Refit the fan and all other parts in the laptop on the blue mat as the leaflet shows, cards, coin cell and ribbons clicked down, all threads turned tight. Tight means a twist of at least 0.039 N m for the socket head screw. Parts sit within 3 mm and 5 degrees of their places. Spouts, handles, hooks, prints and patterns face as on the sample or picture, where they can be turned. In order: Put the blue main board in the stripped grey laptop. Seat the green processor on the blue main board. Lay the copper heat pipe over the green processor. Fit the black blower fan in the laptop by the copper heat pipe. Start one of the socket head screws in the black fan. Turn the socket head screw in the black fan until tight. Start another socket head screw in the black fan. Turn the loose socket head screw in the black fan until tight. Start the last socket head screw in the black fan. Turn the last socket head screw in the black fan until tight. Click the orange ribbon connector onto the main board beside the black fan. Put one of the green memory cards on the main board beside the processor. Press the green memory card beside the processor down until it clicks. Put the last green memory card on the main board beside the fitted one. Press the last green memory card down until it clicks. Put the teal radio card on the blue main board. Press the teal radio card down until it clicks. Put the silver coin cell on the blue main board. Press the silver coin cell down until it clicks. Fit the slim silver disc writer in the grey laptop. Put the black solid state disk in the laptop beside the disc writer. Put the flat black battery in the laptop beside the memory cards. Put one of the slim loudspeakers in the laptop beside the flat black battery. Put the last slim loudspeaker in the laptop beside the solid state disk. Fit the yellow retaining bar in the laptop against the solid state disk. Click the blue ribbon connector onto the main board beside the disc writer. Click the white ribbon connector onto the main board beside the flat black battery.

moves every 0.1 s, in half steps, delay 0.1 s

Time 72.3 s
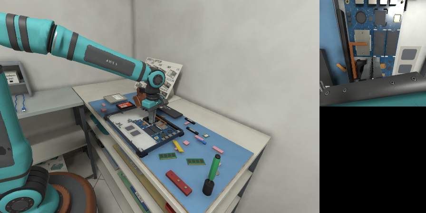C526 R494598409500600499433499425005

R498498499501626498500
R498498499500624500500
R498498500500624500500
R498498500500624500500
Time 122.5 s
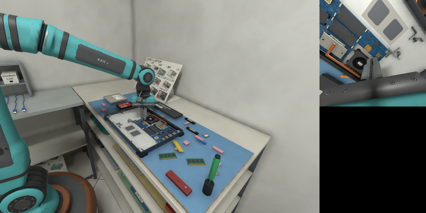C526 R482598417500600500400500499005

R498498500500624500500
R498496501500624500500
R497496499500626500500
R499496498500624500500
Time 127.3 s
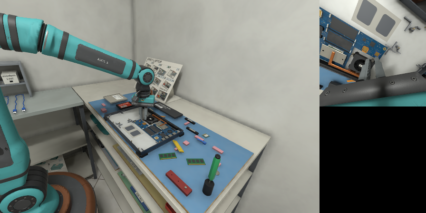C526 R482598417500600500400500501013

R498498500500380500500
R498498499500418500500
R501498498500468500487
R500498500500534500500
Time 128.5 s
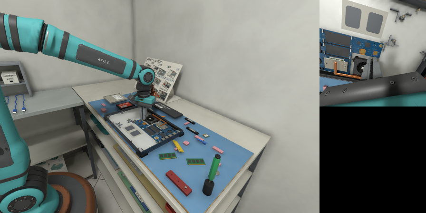C526 R482598417499600500413500548005

R499498498500624500500
R498498499500624500500
R498498499500624500500
R498498499500626500500
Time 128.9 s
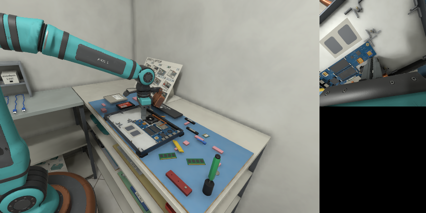C526 R482598417500600500484500599005

R498498500500626500500
R498498498500626500500
R497498499500600500500
R497498499500556500500
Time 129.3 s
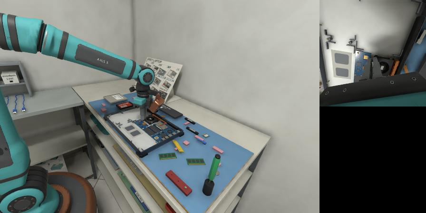C526 R482598417500600501553499585005

R499498499499520501500
hold
hold
hold
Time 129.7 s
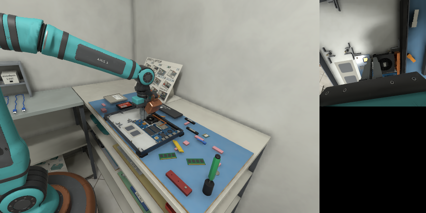C526 R482598417500600500573500568005

hold
hold
R497500500
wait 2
R499500499500526500500
R499500499500554500500
R498500499500572500500
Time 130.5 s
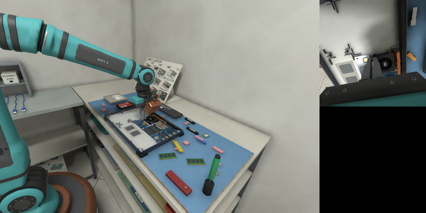C526 R482598417500600500582500557005

R498500499500576500500
R498500499500576500500
R498500499500570500500
R498500500500548500500
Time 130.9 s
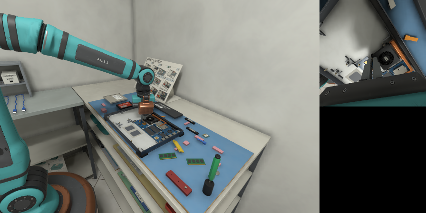C526 R482598417500600500598500518005

hold
hold
hold
R498500500500528500500
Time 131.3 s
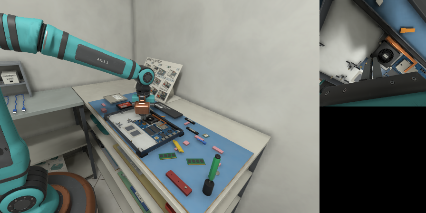C526 R482598417500600500600500503005

R498500500500554500500
R498500498500572500500
R498500498500576500500
R498500499500576500500
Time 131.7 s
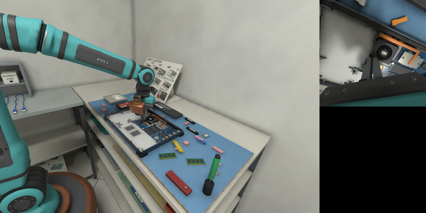C526 R482598417500600500593500464005

R497500499500572500500
R497500499500550500500
hold
hold
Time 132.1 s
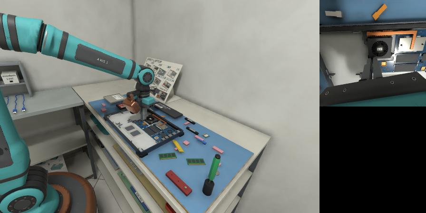C526 R482598417501600500576499435005

hold
R499500498500500500510
R499500498500500500508
hold
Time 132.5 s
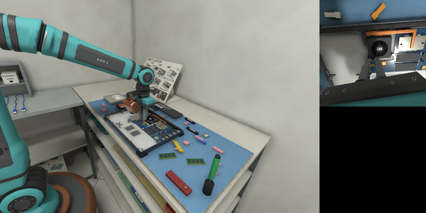C526 R482598417500600500576500435013

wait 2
R497490500
R500482497500498500500
R505474485500486500500
R513474468500468500503
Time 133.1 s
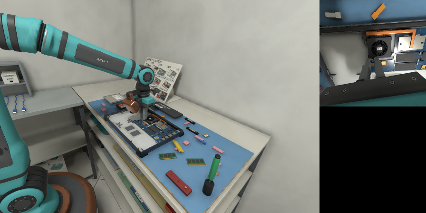C526 R482597417500600500576500435013

R520480445500444500500
R529488430500422500500
R533494421500406500500
R533496422500398500500
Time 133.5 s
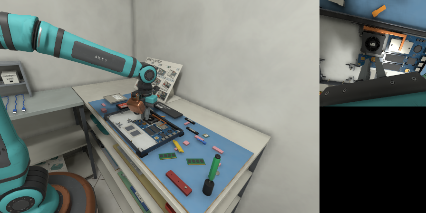C526 R486593408500600500593500463016

R530498425500394498500
R530498428500394498500
R529498431498394498500
R526498435498394499500
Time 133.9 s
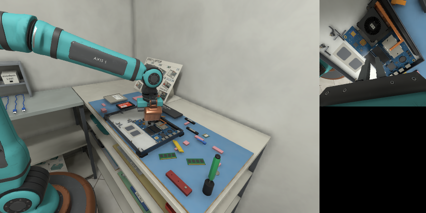C526 R493593393500600501593500537016

R524498438498394499500
R525498439498394499500
R526498440499394499500
R523498441500392500500
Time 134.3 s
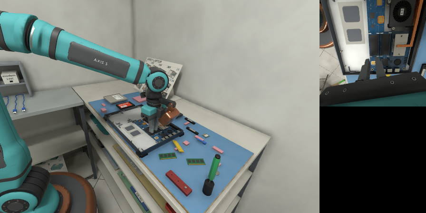C526 R497593383500600500555500583016

R523498442500392500500
R523498443500394500500
R523498443500394498500
R523498442500394498500
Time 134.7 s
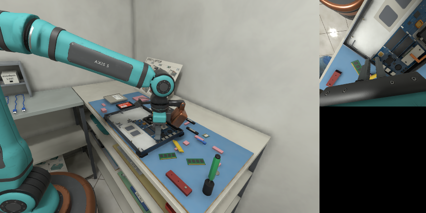C526 R502593372499600500489500599016

R524498440500392500500
R525498441500394500500
R525498439500394500500
R524496438499394499500
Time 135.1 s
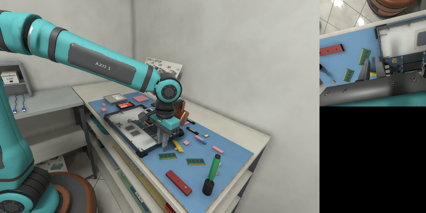C526 R507593361499600500428499569016

R525496437499392498500
R528498435500392500500
R530498431500394500500
R531498426498394500500
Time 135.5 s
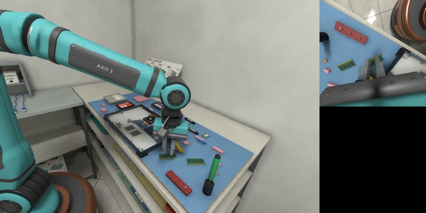C526 R512593349500600500400500507016

R533498419498396500500
R535498414498400499500
R533500418500420500500
R528502429498446499500
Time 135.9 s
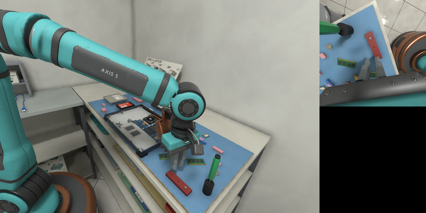C526 R520593331500600500422500437016

R520506448499472499500
R512504469
R505504485
R500502494
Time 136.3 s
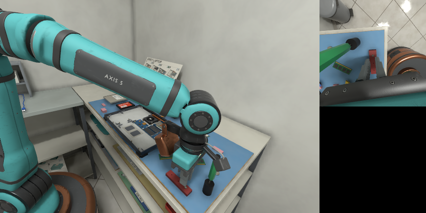C526 R524594323500600500435500424016

R499502498
R498498501500500500500
R498498501
hold
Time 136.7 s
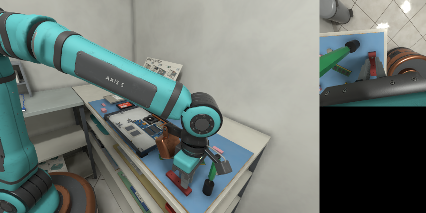C526 R524595322500600500435500424016

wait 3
R497496503
hold
R497496503
hold
hold
R497510500
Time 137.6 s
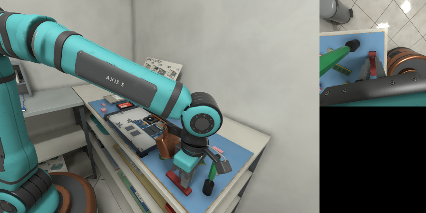C526 R524595322500600500435500424016

R497520500
R498524501
R498518501
R498512501
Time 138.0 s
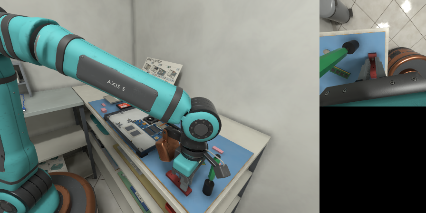C526 R524599322500600500435500424016

R497506500
hold
hold
R498498501500500500484
hold
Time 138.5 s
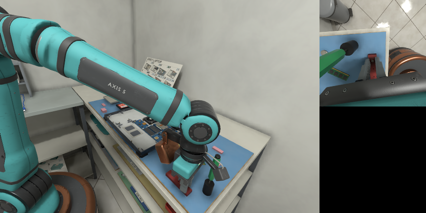C526 R524600322500600500435500424016

hold
hold
hold
hold
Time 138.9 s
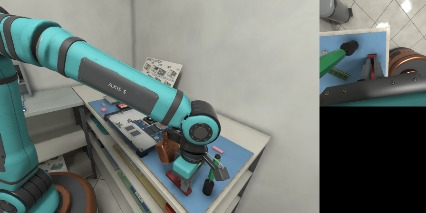C526 R524600322500600500435500424006

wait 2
R497490500
R497480503
R493464511500496500500
R488456526500492500500
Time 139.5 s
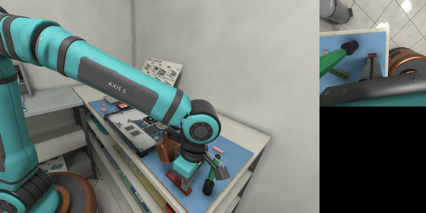C526 R524598322500600500435500424005

R478458563500484500500
R466468600500476500500
R457482627500466500500
R452492639502460499500
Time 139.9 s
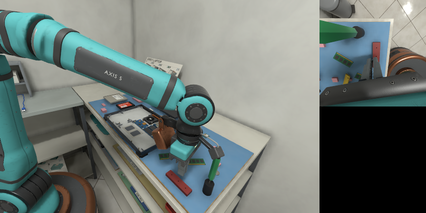C526 R521592333500600500442499418005

R451498644502454499500
R451498646502452499500
R451498646501450502500
R451498644501448502500
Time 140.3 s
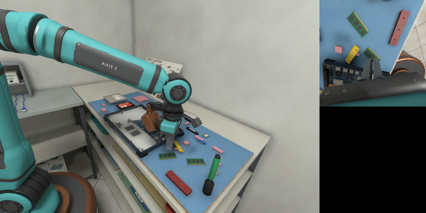C526 R512591359501600499467499406005

R451498645502448501500
R452498644502450500500
R452498647502452500500
R451498646502454500500
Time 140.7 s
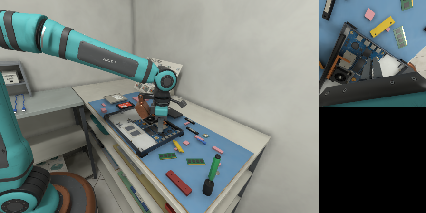C526 R502591389500600499503499400005

R452498645502458500500
R453500641502464500500
R459502622502474500500
R466506601502482501500
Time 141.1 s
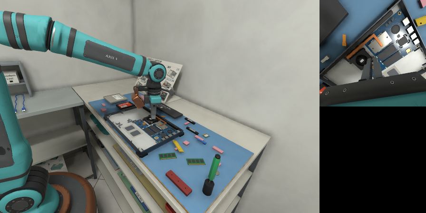C526 R495591413501600499526499404005

R476508568
R486508542
R493508519
R495506507
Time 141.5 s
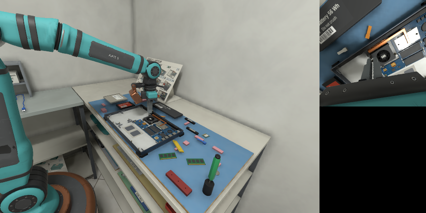C526 R490593428501600499534499406005

hold
hold
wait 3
R501498498
R501498496
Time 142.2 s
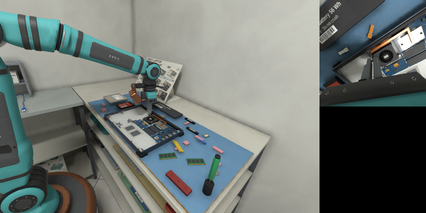C526 R489594429500600500534500406005

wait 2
R498498499
hold
R498500499
R498508499
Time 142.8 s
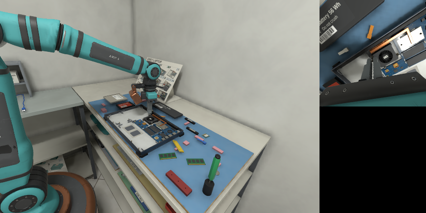C526 R490594428500600500534500406005

R498516499
R498518499
R498512499500506500500
R498506499502544501500
